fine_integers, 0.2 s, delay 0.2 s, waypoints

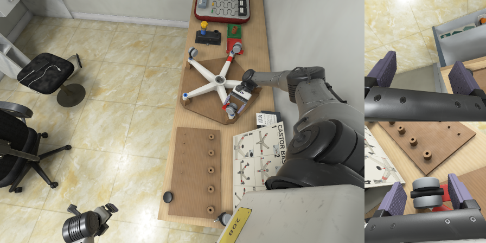R 253 -557 159, -1 82 -57, 100 1 0, 74. L 393 218 167, 0 0 -100, 0 -100 0, 94. Base. Head -52 66. Camera 197 -46 952, 25 -32 -91, -79 -62 0
25327,-55679,15930,-16394,-16449,-8475,7435,39293,21810,16720,-31407,-10,4,9400,0,0,0,-9072,11521

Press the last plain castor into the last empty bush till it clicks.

25238,-57417,25623,-16462,-16378,-8439,7435,39291,21685,16760,-31416,-8,0,9400,31,-54,-2,-8974,11518
